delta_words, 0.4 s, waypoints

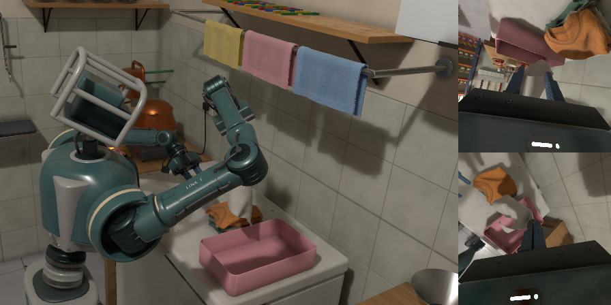R 93 517 1330, 49 82 30, 83 -54 13, 1. L -41 741 1456, 64 57 -52, 62 1 78, 41. Base. Camera 927, 3 39 92, 100 -8 0

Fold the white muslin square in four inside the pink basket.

R right 0 tipaway 0 open 1 L right 0 B500500500
